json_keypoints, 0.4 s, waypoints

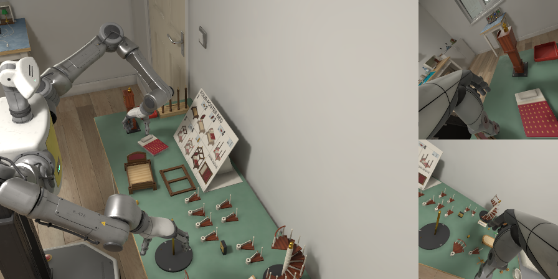R 439 -475 310, 0 0 -100, 100 0 0, 104, tips 9 -10 133, 25 112 135, 7 113 135, -11 113 131. L 455 305 161, 0 0 -100, 77 -64 1, 73, tips 11 -6 134, 25 -95 135, 7 -95 135, -11 -96 132. Base. Camera 346 -1270 1376, 21 75 -63, 97 -25 3
{"right": {"points": [438.8, -475.6, 430.4, 376.7, -475.4, 310.5, 500.4, -475.3, 310.3], "thumb": [8.8, -10.0, 133.1], "index": [24.9, 112.2, 134.9], "middle": [6.5, 112.7, 135.3], "ring": [-11.4, 113.1, 131.3]}, "left": {"points": [454.8, 305.4, 281.3, 491.3, 275.3, 161.6, 419.4, 334.6, 161.0], "thumb": [11.3, -6.0, 134.2], "index": [24.8, -95.3, 135.3], "middle": [6.6, -95.4, 135.3], "ring": [-11.4, -95.6, 131.8]}, "base": [0.0, 0.0, 0.000]}

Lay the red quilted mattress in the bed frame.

{"right": {"points": [438.8, -475.3, 430.5, 376.6, -475.1, 310.7, 500.3, -475.1, 310.4]}, "left": {"points": [471.2, 351.2, 263.2, 516.8, 339.7, 143.4, 426.6, 362.6, 143.0], "thumb": [10.9, -6.0, 134.1], "index": [24.7, -95.7, 135.3], "ring": [-11.3, -95.1, 131.8]}, "base": [-0.1, 0.1, 0.000]}
